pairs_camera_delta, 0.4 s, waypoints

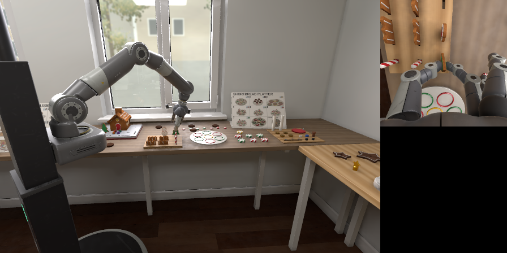R -97 9 1314, -25 90 36, -5 -38 92, 2, tips 0 -14 175, 30 107 170, 0 11 178, -30 108 170. Base. Camera 505, -1 -95 -32

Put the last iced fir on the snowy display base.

position x=-11 y=-41 z=-9 rotation rx=+0.7 ry=-0.1 rz=+0.4 grip=-2 thumb thumb_x=+0 thumb_y=+4 thumb_z=-2 index index_x=+0 index_y=-8 index_z=+5 middle middle_x=+0 middle_y=-7 middle_z=-3 ring ring_x=+0 ring_y=-9 ring_z=+6 | base forward=+0 left=+0 turn_left=+0.0
